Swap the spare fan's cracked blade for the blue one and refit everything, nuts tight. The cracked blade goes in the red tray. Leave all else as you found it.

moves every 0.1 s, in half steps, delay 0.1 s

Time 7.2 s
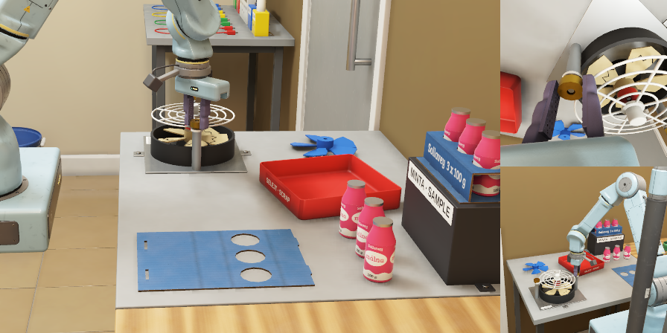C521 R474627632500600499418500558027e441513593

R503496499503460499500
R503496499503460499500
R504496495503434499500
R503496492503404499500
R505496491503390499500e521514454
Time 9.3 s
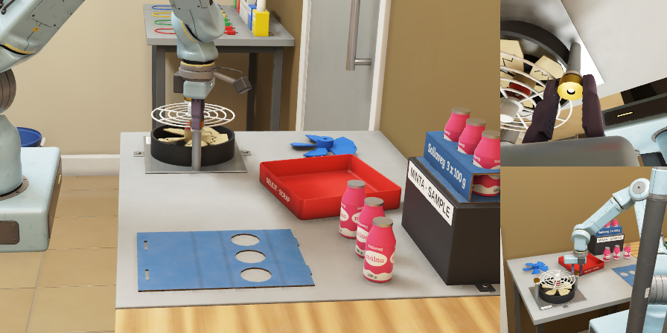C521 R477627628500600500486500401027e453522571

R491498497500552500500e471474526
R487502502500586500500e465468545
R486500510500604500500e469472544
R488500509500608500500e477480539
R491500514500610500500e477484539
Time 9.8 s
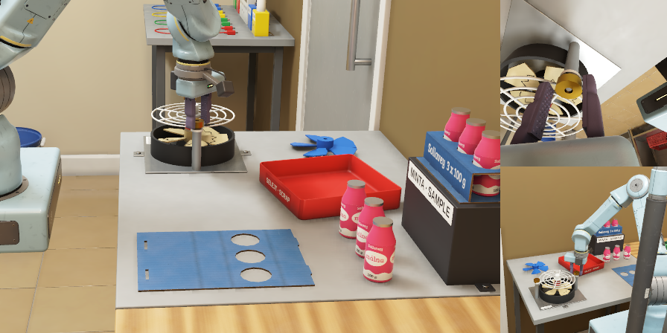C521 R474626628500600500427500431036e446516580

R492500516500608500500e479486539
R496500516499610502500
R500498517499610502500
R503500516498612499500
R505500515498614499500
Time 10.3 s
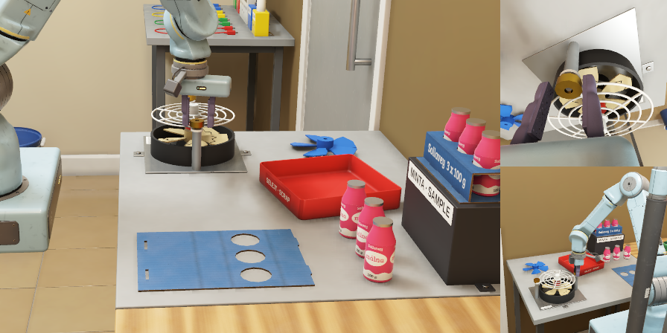C521 R473626632500600501404499529036e441513591

R510500514499614502500
R513500511499612502500
R514500509500614500500
R517500506498614499500
R516500502499614502500
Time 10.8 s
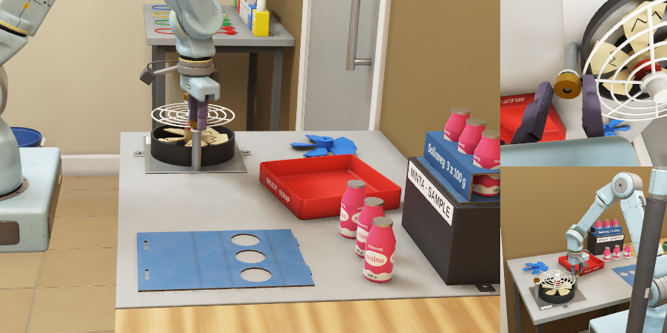C521 R476626635500600501470499595036e438512599

R518502498499616502500
R515500493498612499500e493502521
R514500490498612499500e493502521
R511500487500612500500
R509500486500616500500
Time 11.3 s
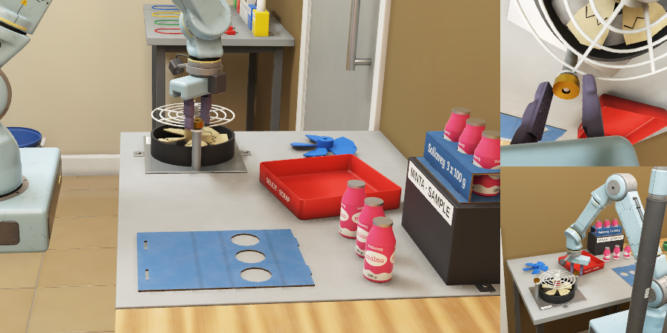C521 R481626634500600500577500564036e435513608

R505500485499612502500
R502500484499612502500
R497500484500614500500
R492500487500612500500
R491500490500582500500
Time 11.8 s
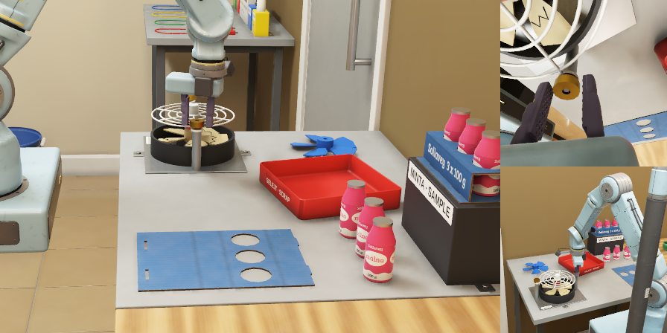C521 R481626629500600500592500462036e430513615

R495500496500536500500
hold
hold
R500502500500498500486
R499500502498490499500
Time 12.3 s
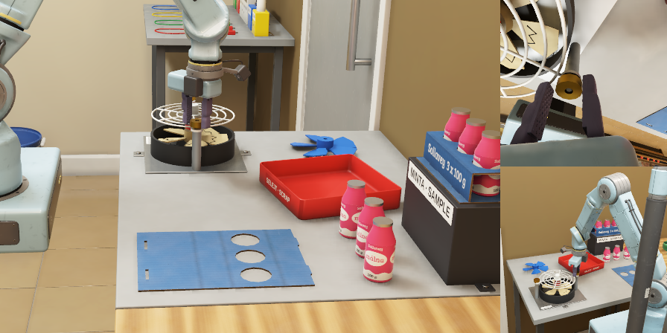C521 R480626629500600501579501439036e429513616

R498500506498474499500
R502500507500438500500
R503500510502404501500
R502500511502388501500
R500500511500386500495
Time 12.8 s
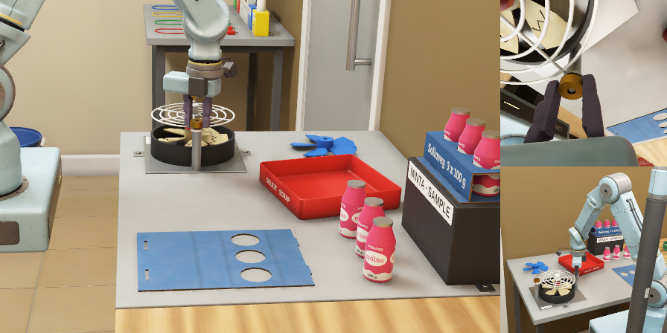C521 R480626631500600500599500489026e432513612

R498500510500386500500e519500466
R497498509500390500500
R495498509502388501500
R493498508502384501500
R492498505501386498500
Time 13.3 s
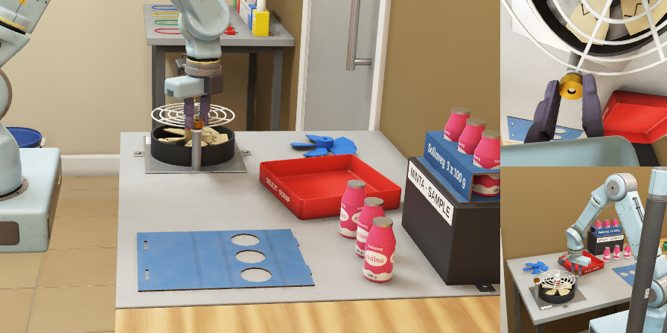C521 R478626634499600500558500582025e436513605

R492498504501386498500
R491498501503388499500
R492498499503388499500
R493498495501388498500
R494498494501386498500
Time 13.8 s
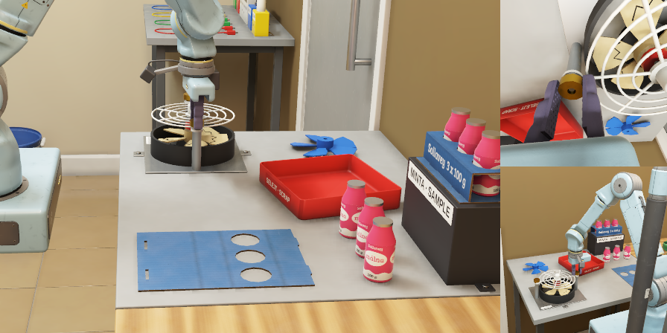C521 R475626634500600500456500590025e439513597

R496498492502384501500
R497498490502384501500e519506458
R499498491503388499500e518506457
R502498490503388499500e518508457
R503498491503388499500e519512458
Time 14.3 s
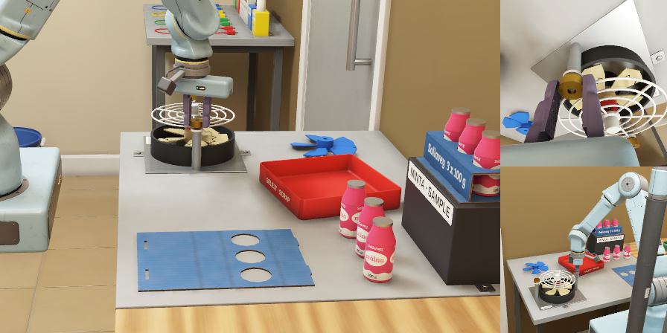C521 R474626631500600499400500504025e443514586

R506498489503388499500
R509498493503388499500
R509498493502390501500
R510498495502394501500
R512498496502396501500e524522462
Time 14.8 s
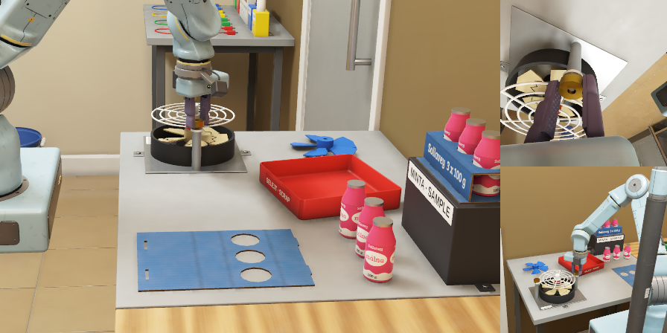C521 R475626628500600500447499415025e449519576

R509498499501428498500e520520467
R504498499501472498500
hold
R500498500502500501500
hold
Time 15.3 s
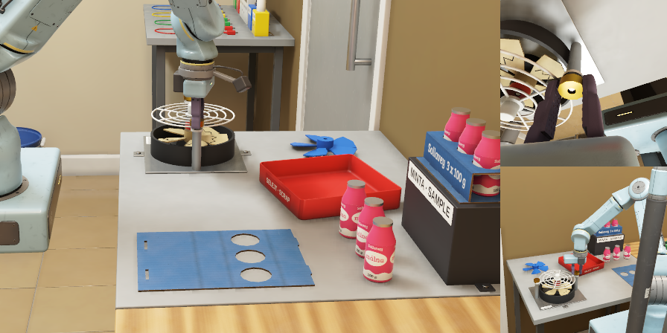C521 R477626628500600500487500401025e452522572

hold
R499498496500508500510
R496498492500520500500
R492498493500554500500e473474527
R487500502500586500500e467468543
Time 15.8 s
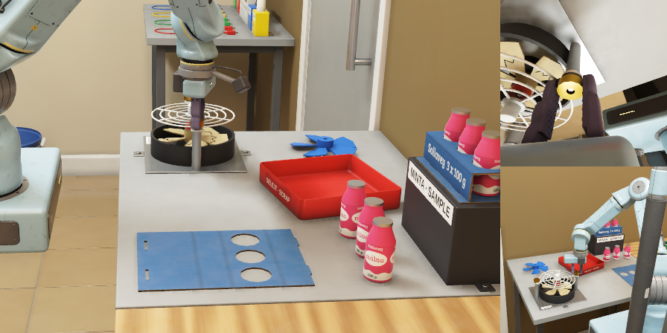C521 R476626627500600500475500403036e449519574

R486500510500600500500
R488500510500606500500
R489500513500608500500
R492500516500608500500
R496500516500610500500
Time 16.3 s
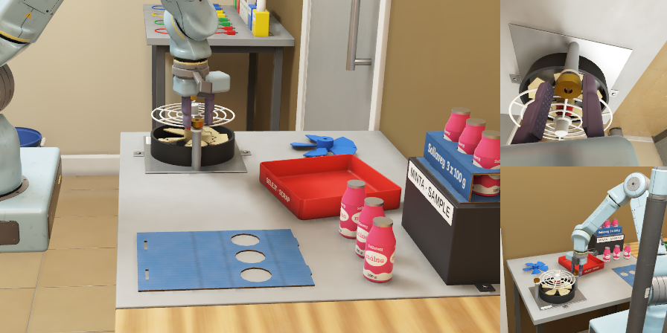C521 R473626629500600500406500466035e443514586

R500500517500610500500
R505500517499612502500
R507500515499614502500
R510500514498612499500
R513500511498612499500
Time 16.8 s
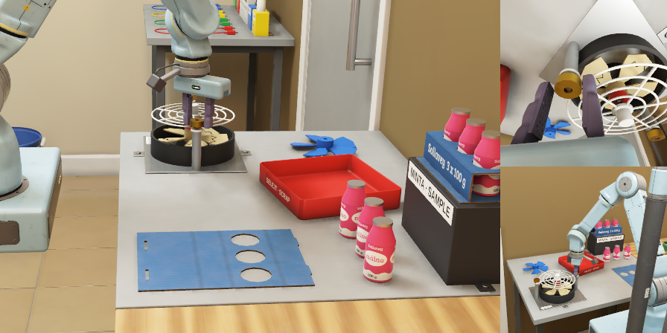C521 R474626634500600500425499566035e438512597

R514500507500614500500
R516500504500616500500
R516500502500616500500
R517502500499614502500
R517500495499614502500e494504521
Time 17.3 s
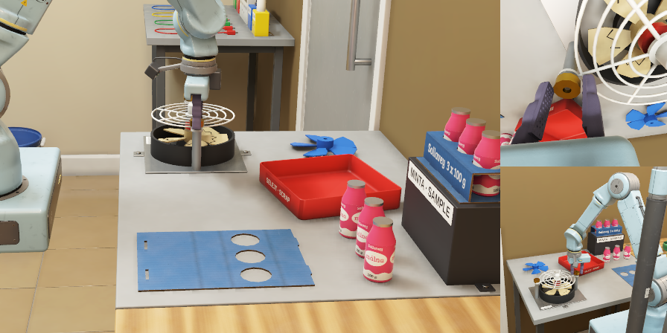C521 R478626635500600500523500597035e435512606

R514500490500612500500
R511500487500614500500
R507500486499616502500
R505500485499612502500
R502500484498614499500
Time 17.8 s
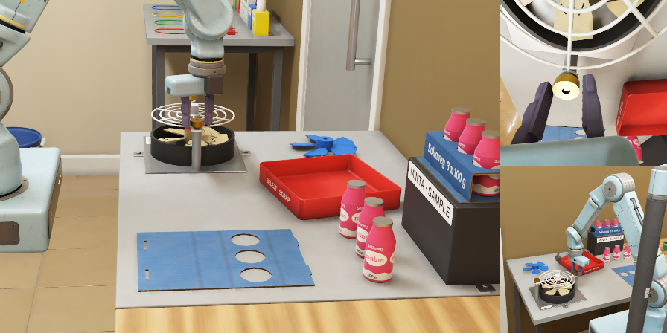C521 R481626633500600500593500536035e433513610

R497502484498614499500
R492502487500610500500
R493500489500582500500
R495498496500536500500
hold
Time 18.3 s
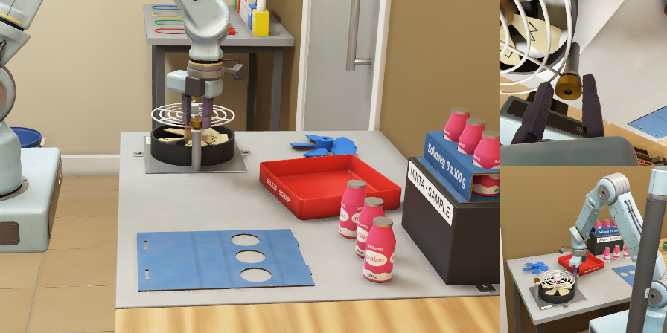C521 R480626629500600500579500439035e428513618

hold
R500500500500498500487
R499500502500490500500
R499500504500474500500
R502500507500440500500
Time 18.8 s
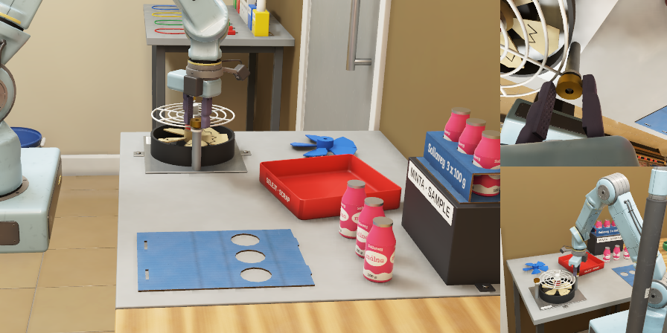C521 R480626629500600500582500443028e428513617

R503500510500406500492
R502500511500388500500e520498467
R500500513500384500500
R498500512502386501500
R496500511502388501500
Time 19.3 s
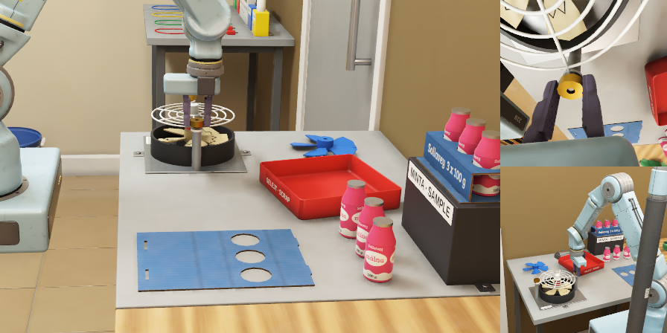C521 R480626632500600500595500532027e433512610

R493500508500388500500
R492500505501388498500
R490500503501386498500
R491500501500388500500
R490498498500388500500
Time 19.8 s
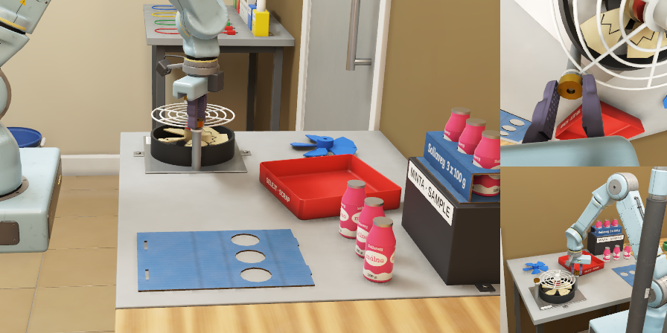C521 R478626634500600500528500596027e435512604

R491498497503388499500
R491498495502388501500
R495498492500386500500
R495498490501386498500e517504459
R498498489503386499500
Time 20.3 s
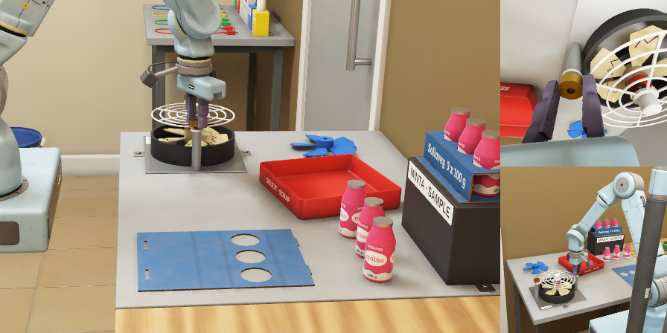C521 R474626633500600499422500563027e440513594

R500498487503386499500
R502498488501388498500
R506498489500388500500
R508498490500388500500
R510498491501388498500
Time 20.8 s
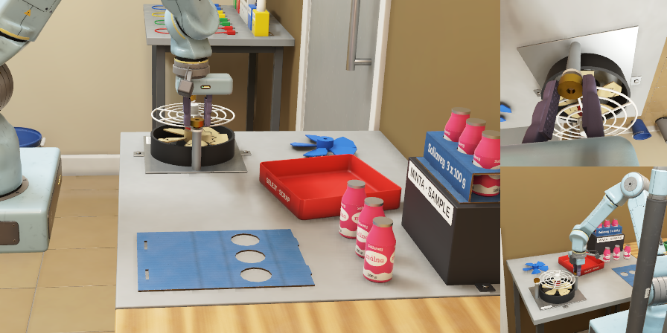C521 R474626629500600500407499462027e444515583

R512498491503390499500
R513498494502394501500
R514498497500394500500
R509498499501430498500
R504498499503474499500
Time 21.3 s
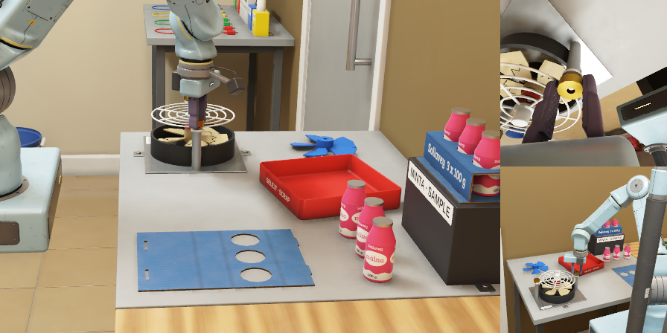C521 R476626628500600499476499403027e449519576

hold
hold
R499498496500508500510
R498498493500520500509
R493498495500554500500
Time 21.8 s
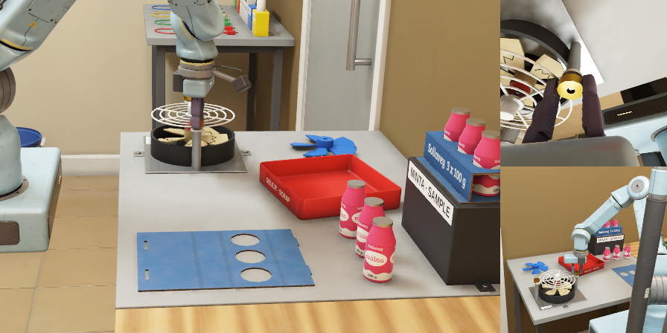C521 R476626627500600500484500401031e449519575

R486500503500586500500
R484502509500602500500
R488500510500606500500e482486532
R491500514500608500500
R493500514500608500500
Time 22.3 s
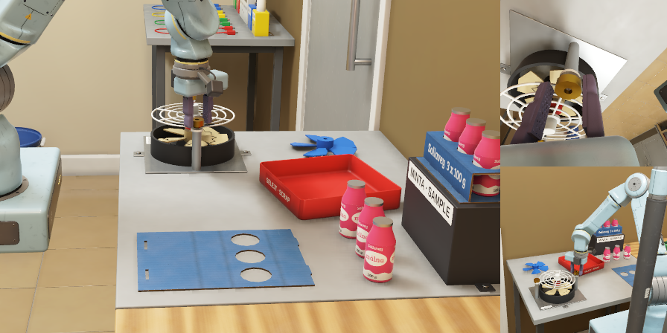C521 R474626629500600500415500447036e444514583

R496500518500610500500
R500500517500610500500
R503500516499614502500
R507500515500616500500
R510500514500612500500
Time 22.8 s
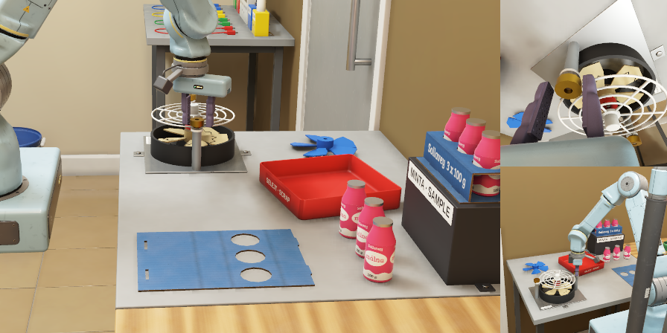C521 R473626633500600500413500549036e439512594

R512500513500612500500
R514500507497614501500
R516500504497612501500
R516500502500614500500
R516502497500612500500
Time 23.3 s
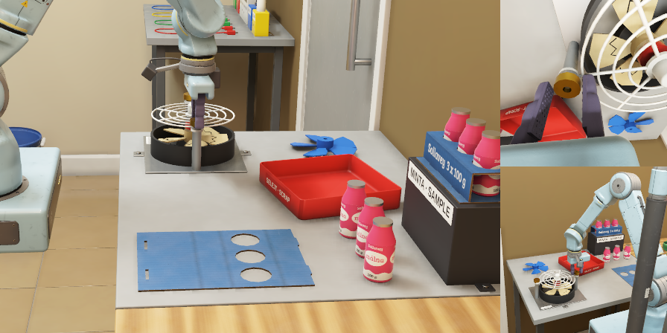C521 R477626635500600500502500600036e436512604

R515500495500612500500
R513500492500612500500
R511500487500612500500e493502519
R510502484499614502500e493502519
R506502483499614502500e487502523
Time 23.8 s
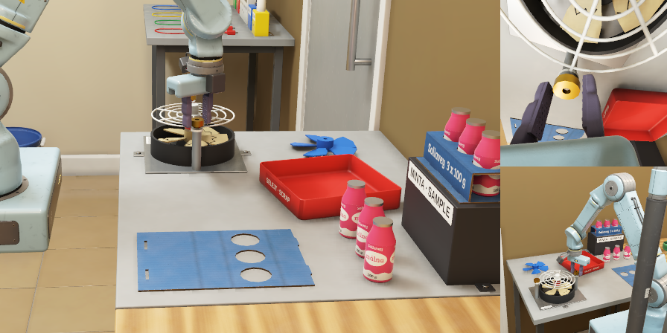C521 R481626633500600500589500546036e433513610

R501500485498614499500e485500524
R497500484498614499500e482500525
R493500485500612500500
R493500491500584500500
R497498497500536500500
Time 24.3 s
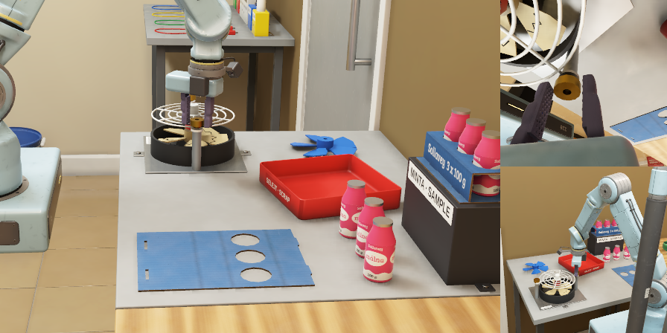C521 R481626629500600500588500452036e429513616

hold
hold
R499500502500496500486
R499500504500490500500
R499500504500476500500
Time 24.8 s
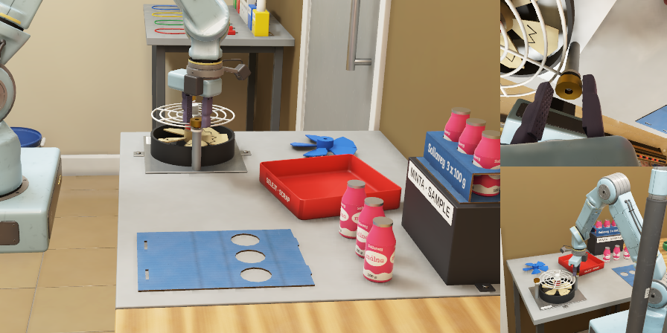C521 R480626629500600500580500440031e428513617

R502500505501440498500
R503500510500404500500
R502500511500388500493
R500498513500386500500
R498498512500388500500
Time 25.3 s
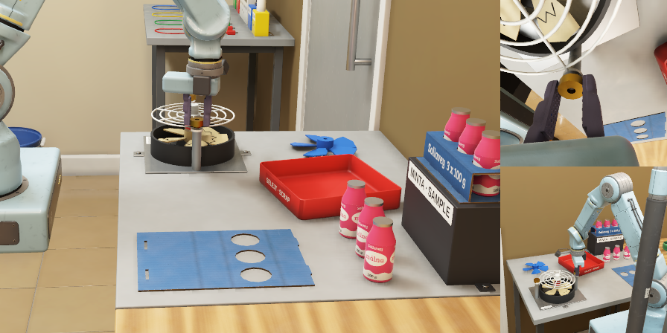C521 R480626631500600500599500510025e432512612

R496498511502386501500
R495498509502388501500
R493498508500386500500
R492496505500386500500
R490496503502386501500e514498462
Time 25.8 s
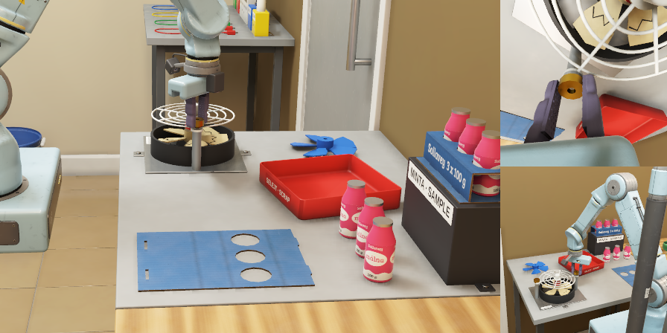C521 R478626634500600500539500592025e435512605

R489496500503384499500e514498462
R490496498501388498500e512498466
R491496495501388498500e510500465
R492496493500386500500
R495494492500388500500
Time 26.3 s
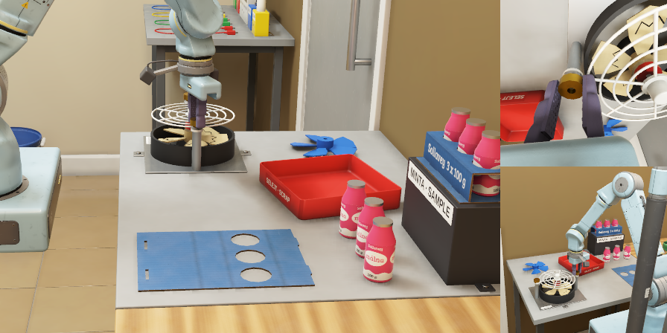C521 R475626633500600500437500578025e439512595

R495494490503386499500
R498494489503388499500
R500494487500388500500
R502496488500386500500
R504500489500388500500
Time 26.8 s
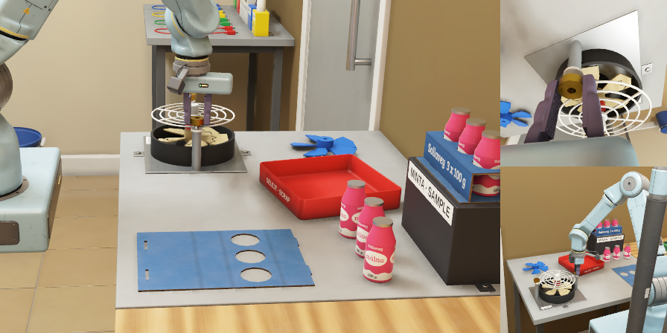C521 R474625630500600500402500481025e443514585

R508500490502392501500
R508498490502390501500
R511500493501394498500
R510500495501400498500
R508500496500430500500e518518473
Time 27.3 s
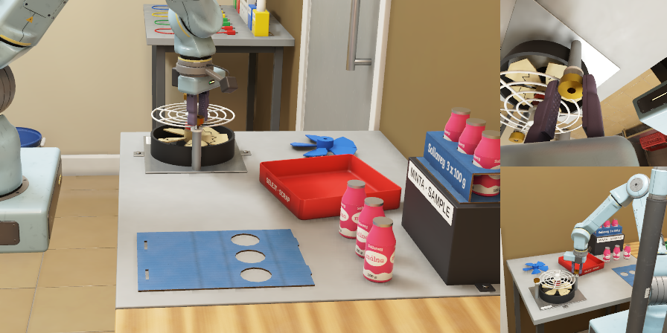C521 R476625628500600500465500406025e448518576

R505500498500470500500
R503500499500494500500
hold
hold
R500492500
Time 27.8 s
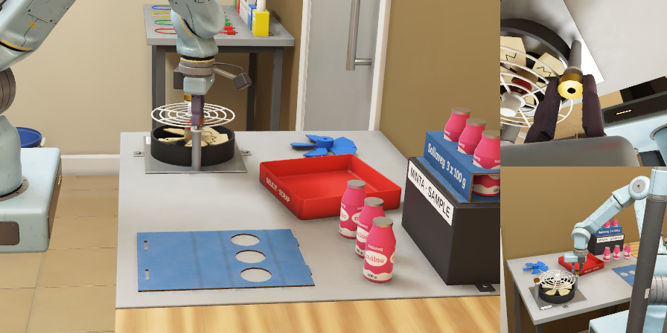C521 R477625628500600500487500401025e449519573

R500484500
R500476500
R500474500
R511472504499518502500
R527470508499542502500
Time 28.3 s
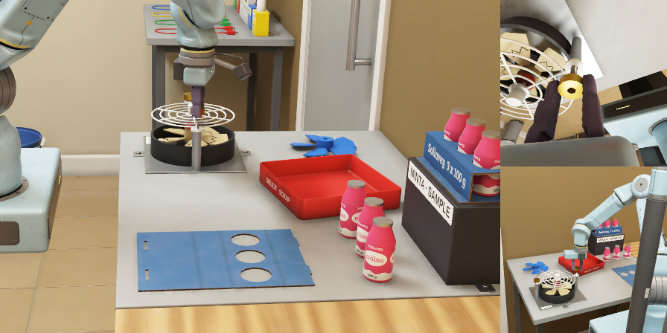C521 R478619628500600500481500402025e446517573

R550478516500566500500
R570488523500584500500
R583498530500592500500
R586504531500598500500
R582520532498598499500
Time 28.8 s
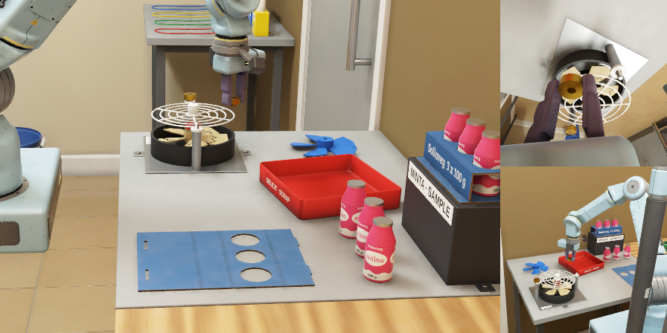C521 R497616634499600500417500444025e452521582

R576542530498596499500
R564564528501596498500e549552547
R549578524501596498500e545554546
R534588519500596500500e538554548
R520592516498592499500e530550547
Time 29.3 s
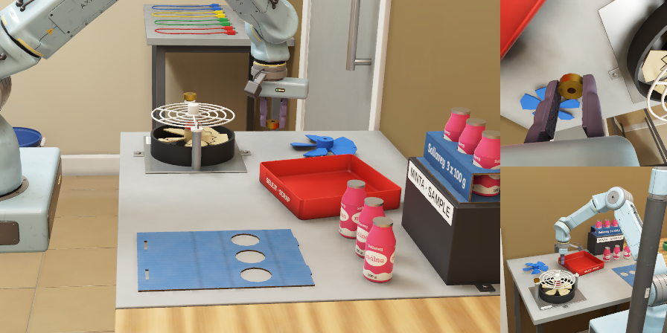C521 R512633641500600500405499531025e464535596

R512580509498580499500e524542540
R508558507500558500500e514530531
R503538503500532500500e510520519
R499528502500512500500
R501514498
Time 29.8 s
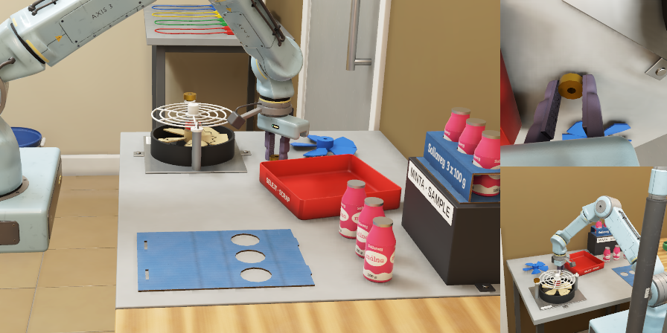C521 R514648643500600500429500570025e469543603

hold
R500502500
hold
R500502500500500500510
hold
hold
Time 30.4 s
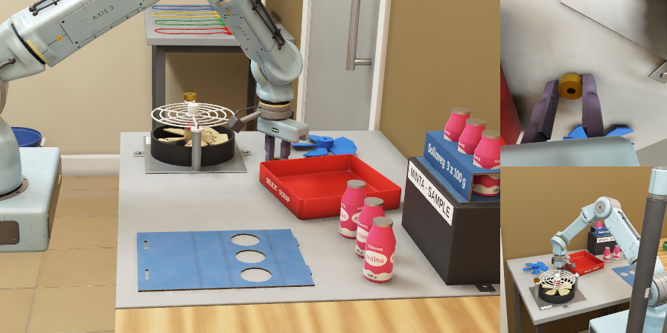C521 R514649642500600500429500570033e469543603

hold
hold
R497488503500502500500
R496470505500506500500
R497446509500534500500
R499426515500572500500
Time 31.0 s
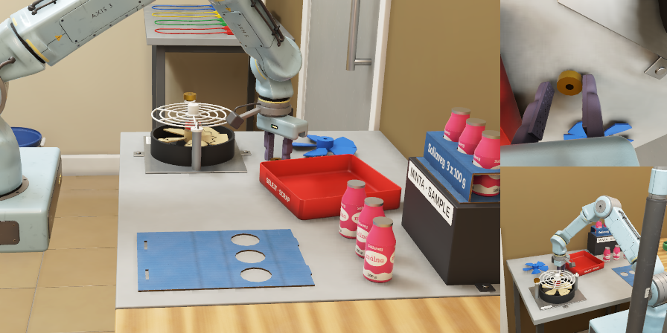C521 R514644643500600500433500574035e466539603

R494418521500594500500
R487420529500602500500
R476430538499606502500
R462444546499606502500
R453460549497604501500
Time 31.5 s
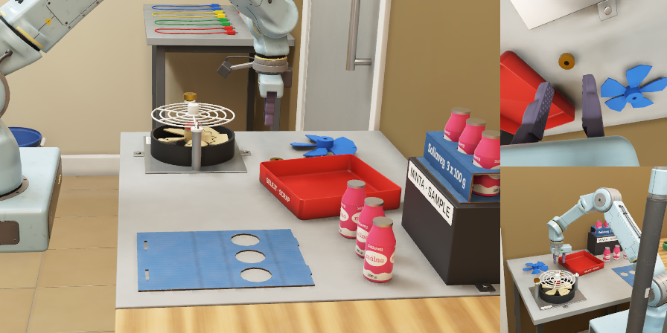C521 R511626650500600500507500600035e455530611

R449474547497600501500
R449486545500598500500
R446494544500598500500e454486539
R442498543500596500500
R440500542500598500500
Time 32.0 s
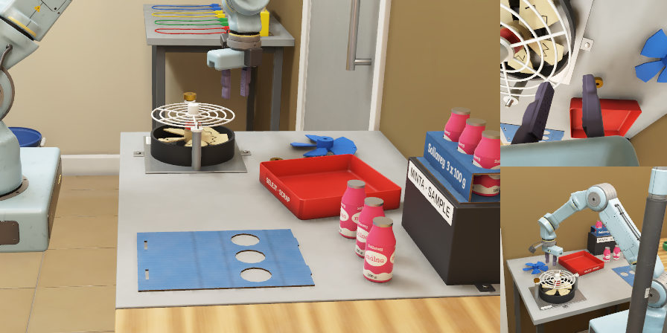C521 R496619664500600500590500543035e438523626

R438500541500598500500
R436502541499594502500
R436500541499592502500
R443500533500578500500
R457500525500560500500
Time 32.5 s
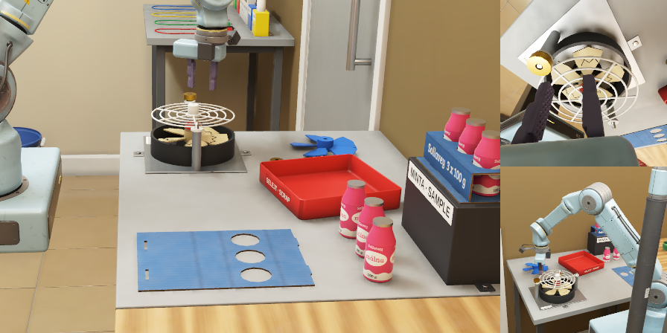C521 R479619675500600500590500457035e423521637

R476500515500534500500
R492500505500512500500
hold
hold
R502514501
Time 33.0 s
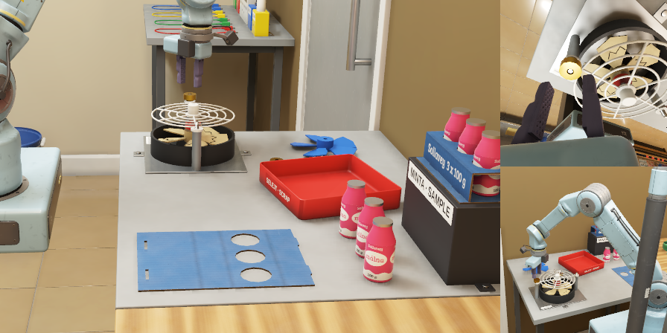C521 R474619678500600500579500438035e420521639

R504528499
R504532501
R500528500
R497520501
R495512502
